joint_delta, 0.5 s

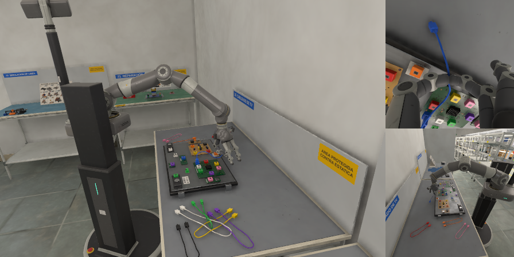R joints 62 67 -33 67 18 62 9, 173 -692 66, -4 -5 -100, -54 -84 7, 0, tips 0 -12 158, 30 95 176, 0 6 161, -30 95 176. Torso joints 881. Base. Camera -1065 -987 739, 87 34 -36, 34 -94 -6

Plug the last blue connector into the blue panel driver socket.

R502582421379535597790501t500507495i500500500m500489493r500500500 B500500500
